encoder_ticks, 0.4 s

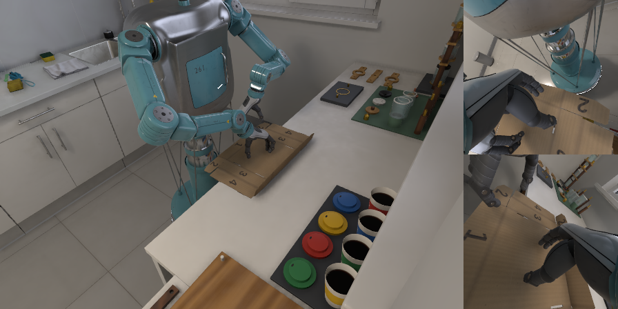R joints 70 32 -105 108 39 -38 32, 383 -22 25, 0 0 -100, 44 90 0, 72, tips 15 4 124, 21 90 125, 4 92 125. L joints 40 29 -65 122 57 -94 -49, 283 83 65, 22 25 -94, 56 76 33, 60, tips 15 -9 125, 21 -84 125, 4 -84 126. Torso joints 329. Base. Camera 902 -749 743, -52 57 -63, 78 63 -7
2848,2413,855,3275,2493,1618,2413,72,15,4,124,21,90,125,4,92,125,2506,2376,1306,3442,2701,979,1493,60,15,-9,125,21,-84,125,4,-84,126,329,0,0,2048

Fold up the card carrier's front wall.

2877,2394,798,3192,2592,1720,2289,70,15,4,125,21,89,125,4,90,125,2473,2296,1147,3434,2509,1004,1464,60,15,-9,125,22,-84,125,4,-85,126,329,0,0,2048
